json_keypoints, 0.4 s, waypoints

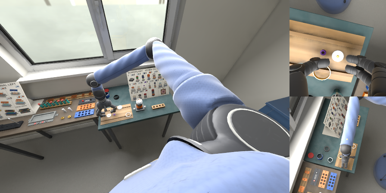R 709 -59 28, 0 2 -100, 20 98 2, 41, tips 0 -32 159, 15 31 160, -15 31 160. Head -35 46. Camera 123 -50 759, 57 -39 -72, -57 -82 0
{"arm": {"points": [708.5, -61.6, 147.6, 702.9, -88.6, 26.9, 715.3, -28.8, 28.4], "thumb": [0.0, -32.5, 158.6], "index": [15.2, 30.9, 160.0], "middle": [-15.2, 31.4, 160.0]}, "head": [-0.606, 0.803]}

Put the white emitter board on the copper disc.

{"arm": {"points": [709.4, -61.4, 128.1, 704.5, -88.5, 7.3, 714.9, -28.3, 8.9], "thumb": [0.0, -33.3, 158.7], "index": [15.2, 31.1, 160.0], "middle": [-15.2, 32.0, 160.2]}, "head": [-0.604, 0.803]}
